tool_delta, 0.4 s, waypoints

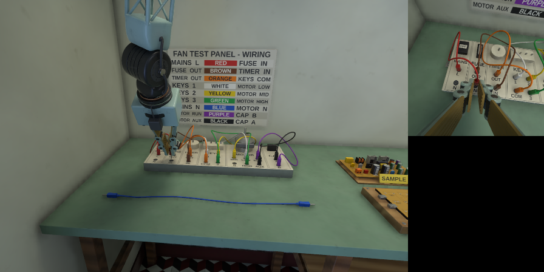R -119 325 708, 4 87 50, 100 0 -8, 11. Base. Camera 416, 0 36 93, 100 -1 0

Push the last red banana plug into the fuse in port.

R496500507500500500495 B500500500
